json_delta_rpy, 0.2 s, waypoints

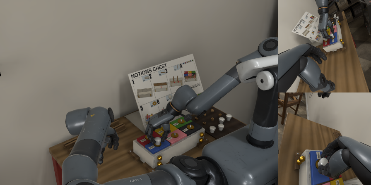R 494 -1 118, 0 -1 -100, 51 86 -1, 20, tips 17 29 123, 25 65 124, 6 66 125, -14 42 57. L 438 261 209, 1 0 -100, -52 85 0, 66, tips 17 -6 124, 27 -88 125, 6 -88 125, -13 -40 67. Base. Camera -333 623 936, 73 -47 -50, -54 -84 0

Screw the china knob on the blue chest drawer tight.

{"right": {"position": {"x": 1.0, "y": -0.6, "z": -1.2}, "rotation": {"roll": 0.5, "pitch": -0.2, "yaw": -13.5}, "grip": 0.06, "thumb": {"thumb_x": 1.8, "thumb_y": 7.9, "thumb_z": -2.0}, "index": {"index_x": 0.1, "index_y": -4.1, "index_z": -0.6}, "middle": {"middle_x": 0.0, "middle_y": -3.9, "middle_z": -1.1}, "ring": {"ring_x": 0.1, "ring_y": 0.2, "ring_z": -0.3}}, "left": {"position": {"x": 0.9, "y": -1.0, "z": 0.2}, "rotation": {"roll": 0.1, "pitch": 0.0, "yaw": 0.0}, "grip": 0.69, "thumb": {"thumb_x": 0.2, "thumb_y": -0.1, "thumb_z": 0.0}, "index": {"index_x": 0.5, "index_y": -0.7, "index_z": 0.0}, "ring": {"ring_x": -0.1, "ring_y": 0.0, "ring_z": 0.1}}}
